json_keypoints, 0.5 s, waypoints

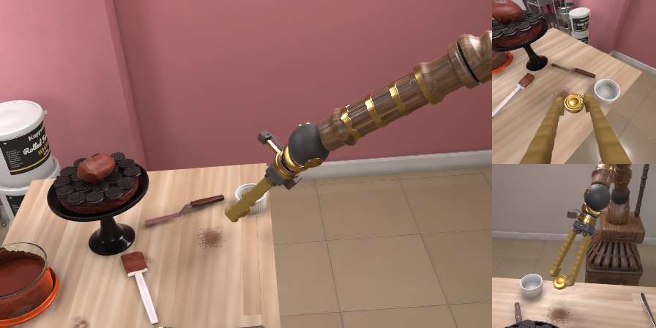R 1034 -326 1008, 52 -37 -77, -59 -81 -1, 54. Camera 976 921 1981, 3 -83 -56, -100 2 -8
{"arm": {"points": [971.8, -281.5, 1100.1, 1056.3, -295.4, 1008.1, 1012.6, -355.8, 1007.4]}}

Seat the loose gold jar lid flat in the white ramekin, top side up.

{"arm": {"points": [992.0, -402.3, 1123.5, 1045.7, -399.8, 1010.4, 999.8, -454.5, 1009.9]}}
